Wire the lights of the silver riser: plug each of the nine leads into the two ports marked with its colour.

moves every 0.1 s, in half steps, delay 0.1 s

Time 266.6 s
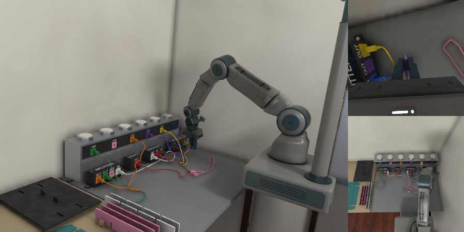C512 R539634649515597520579500439012e557512586

R498496504508434494500
R499498503509434496500
R499498506509434499500
R496498505510432500500
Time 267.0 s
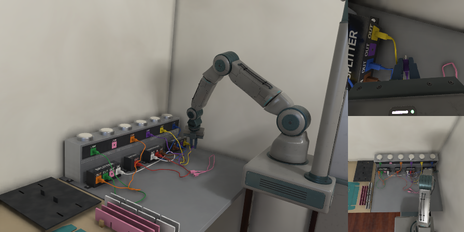C512 R538633650506595531599500483012e560507585

R496498505510432500500
R498498504510434500500
R498498504508434502500
R499498506508434504500
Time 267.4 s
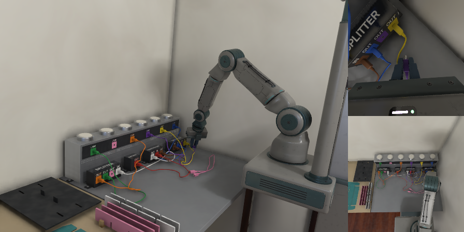C512 R537633651488593536595499532012e566503589

R499496506507434507500
R498496504507434507500
R496496505506440506500
R496498505505454504500
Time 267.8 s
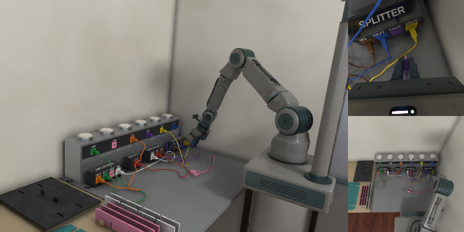C512 R537632652468590531569500572012e580501600

R498498504502470503500
R498500501
R501500502500496500500
hold
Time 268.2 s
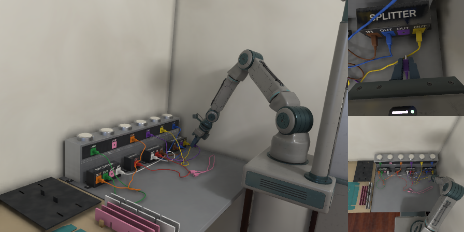C512 R536632653461589525555500584012e593503609

hold
R500500500
hold
hold
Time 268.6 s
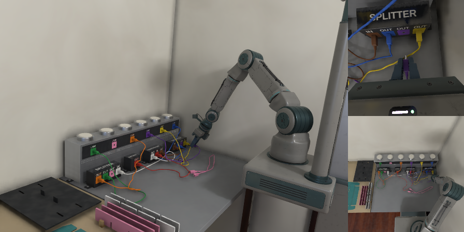C512 R536632653461589525555500584012e593503609

hold
R492502506
R482506512501500502500
R469510521502500503500
R461512524
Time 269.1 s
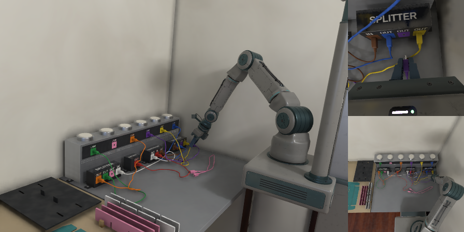C512 R534632654461588526555500584012e592505609

R461510524501500502500
R466506525
R472502519501500502500
R478500515
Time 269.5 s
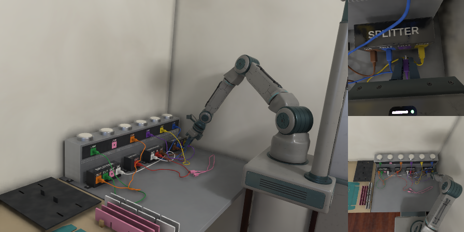C512 R527634659460588526555500584012e591510612

R479498512501500502500
R482500512
R483498511
R485496510e506510508
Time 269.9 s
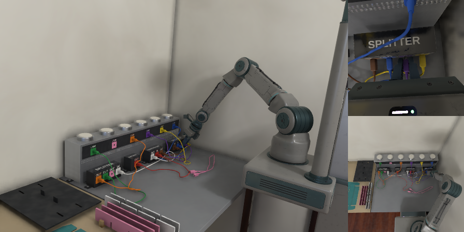C512 R523635661460588526555500584012e590513614

Re504508507
hold
hold
R485496513
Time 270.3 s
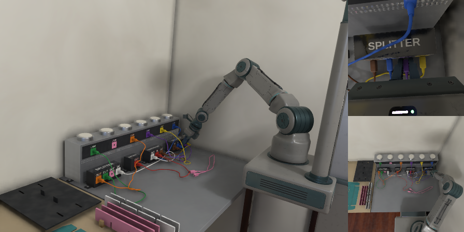C512 R523635661461588526555500584012e592514615

R483496514
hold
hold
R480498513507500510500
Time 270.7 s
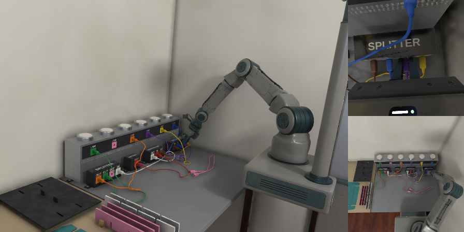C512 R523635661461589525555500584012e592515616

R478498515509500513500
R478498515509500513500
R478500515
R478500515501502502500
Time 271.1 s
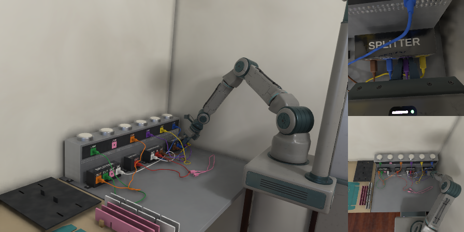C512 R523635661457586528554500584012e589514614

R478498515496502493500
R478496515493500490500
R478494515494500492500
hold
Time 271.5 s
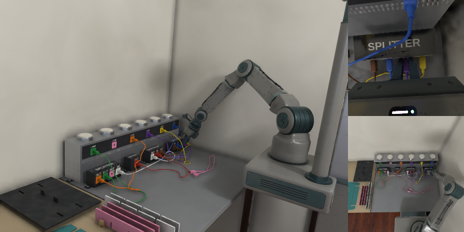C512 R523635661464590523554500584012e594516617

R478496515504502507500
R477498516508500512500
R477498516510500515500
hold
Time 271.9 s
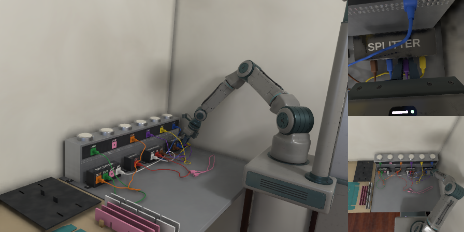C512 R523635661463590524555500584012e595517618

hold
hold
R488496508
R497496502
R498496501
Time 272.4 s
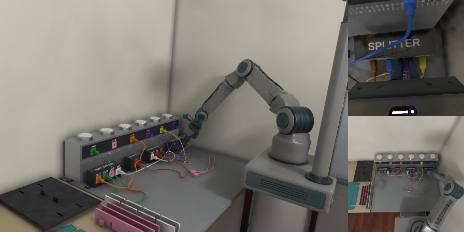C512 R523635661461589525554501584012e594515617

R498496501502502503510
R498496501501500502507
hold
hold
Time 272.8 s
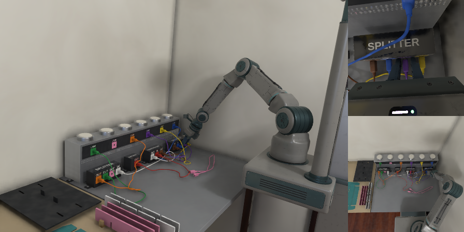C512 R523635662460588526555500584020e592514615

hold
R503498498
R508498494
hold
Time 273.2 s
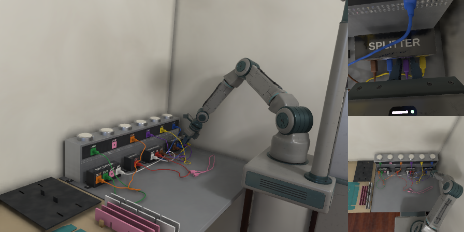C512 R523634661459588526554500584019e592514615

hold
hold
R502502499500500500481
hold
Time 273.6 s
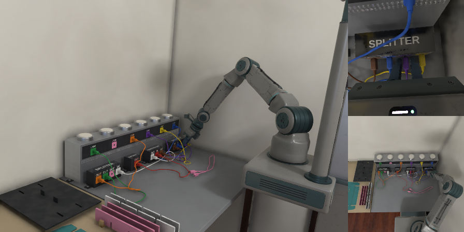C512 R524634661459587526555500584019e592513614

R500500500
hold
R498500501
R495500503
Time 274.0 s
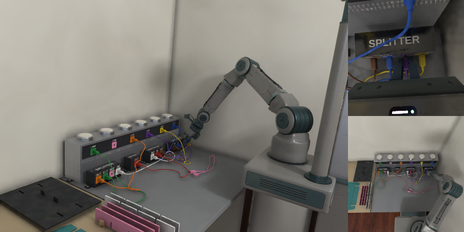C512 R524634661459587526555500584012e592513614

R490500507
R487500509
R485500510
hold
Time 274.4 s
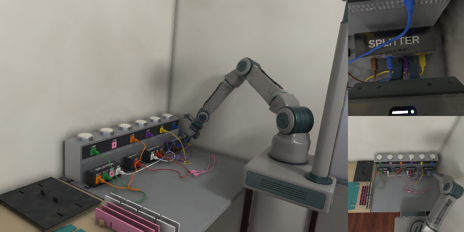C512 R524634661460588525555500584012e593514615

hold
R483500514
R478500517
hold
hold
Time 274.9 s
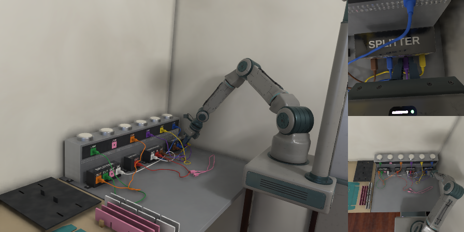C512 R523634661461588525555500584012e594515616

hold
R492500506
R500500500
R503500498
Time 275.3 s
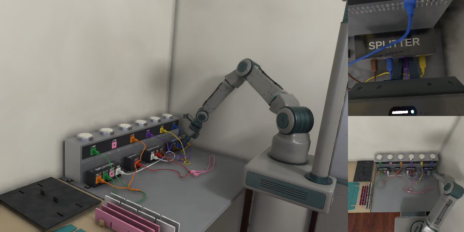C512 R523634661460588525555501584012e593514616

R503500498501500502518
R502500499500500500500
hold
hold
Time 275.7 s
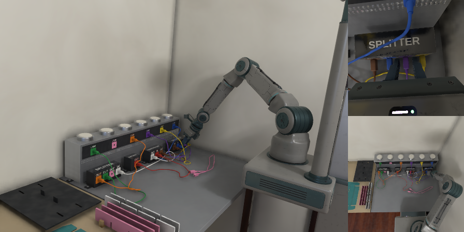C512 R523634661459587526555500584030e591513614

R502498499
R505490497
R509480492
R514466478
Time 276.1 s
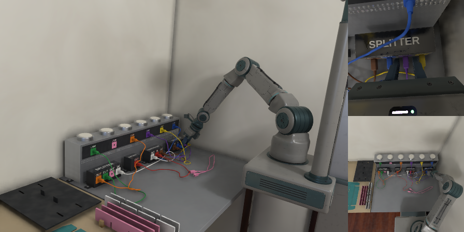C512 R524634661459587526555500584030e592512614

R520452462
R524448435500496500500
R523452412500492500500
R515456398500490500500
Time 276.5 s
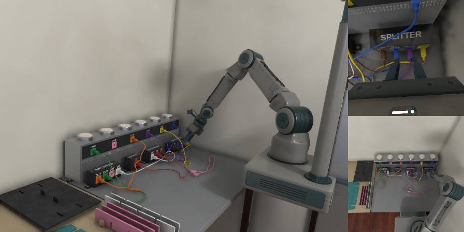C512 R528625653459587526554500584030e593501607

R504460388500486500500
R495466385500478500500
R488472385500470500500e494458441
R489480384500460500500
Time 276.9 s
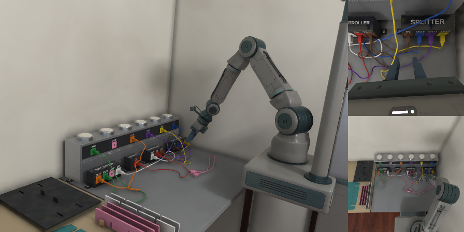C512 R529616630456587522544500590030e589488591

R495490382500452500500
R506498385500444500500
R513504390500440500500
R518512398500436500500
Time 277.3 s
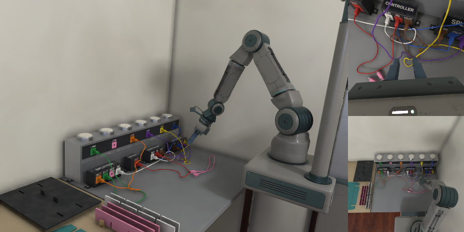C512 R528613606451587506513500599030e591482584

R524520407500436500500e515512529
R529528422500436500500e505520533
R530534434497436499500e491526530
R532540447497438499500
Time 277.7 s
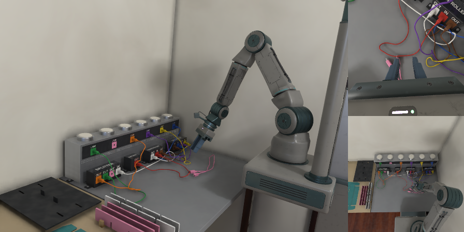C512 R533617586453587484467499594030e594484589

R532544459500442500500
R524536472500456500500
R515524483500472500500
R509512492500486500500
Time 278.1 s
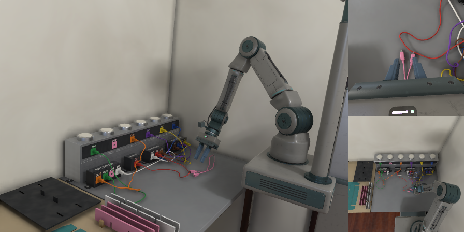C512 R539625577463587466433500574030e589490594

hold
hold
hold
R495512496500502500490
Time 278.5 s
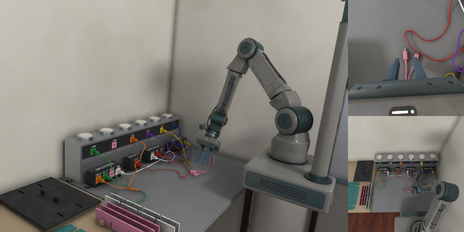C512 R541626576465587464428500569030e588491594

R492524491500504500500
R489540488500506500500
R488548486500506500500e512560564
R492548488e515564565
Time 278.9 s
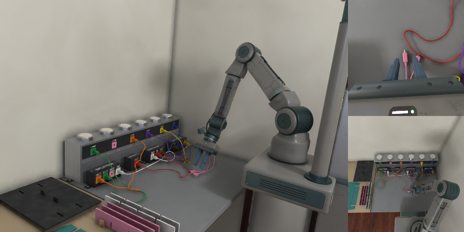C512 R539632574464587465430500572030e587496599

R496540493
R498528497
R499516498e482510498
Re484500491
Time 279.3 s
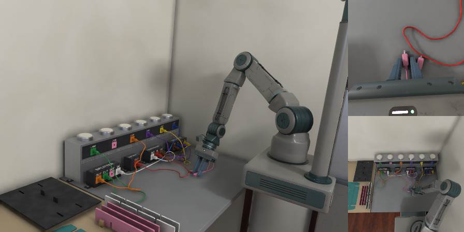C512 R538640572464586465431500572020e588507609

hold
hold
R500502500499500498480
hold
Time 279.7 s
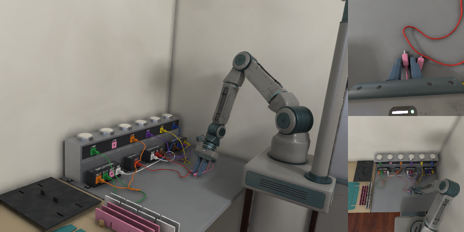C512 R538640572463586465431500572020e587507608

hold
hold
R497496502e491490487
R497488502e491480480
